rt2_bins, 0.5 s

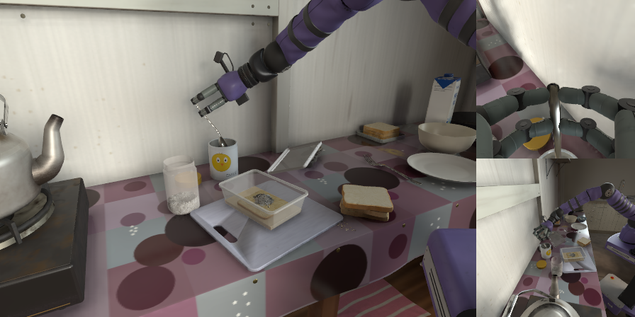R 364 712 200, -15 85 -51, 99 16 -2, 7, tips 18 -13 130, 18 10 130, -18 10 130, -18 -11 130. Camera -332 322 374, 86 34 -38, 36 -93 -3

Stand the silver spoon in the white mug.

0 129 126 90 128 128 128 255 128 128 128 128 128 128 128 128 128 128 128 128
